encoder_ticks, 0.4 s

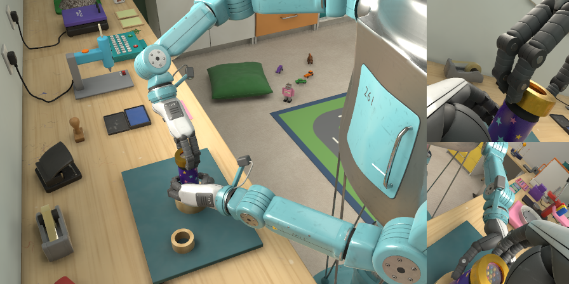R joints 90 40 -101 78 126 -64 -79, 492 -169 932, 0 0 -100, -25 97 0, 57, tips 15 10 124, 23 83 125, 6 82 125. L joints 23 -4 -43 75 19 -17 65, 492 -162 860, 8 -92 -38, -100 -9 0, 40, tips 15 -18 124, 21 -73 125, 4 -74 125. Torso joints 332. Base. Camera 523 552 1536, -11 -77 -62, -98 18 -6
3077,2501,899,2937,3486,1325,1146,57,15,10,124,23,83,125,6,82,125,2305,2000,1559,2898,2262,1851,2785,40,15,-18,124,21,-73,125,4,-74,125,332,0,0,2048

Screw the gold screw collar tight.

3078,2278,886,2650,3466,945,615,57,15,10,124,23,83,125,6,82,125,2303,2000,1560,2903,2261,1847,2786,25,16,-36,121,20,-61,122,4,-67,123,331,0,0,2048
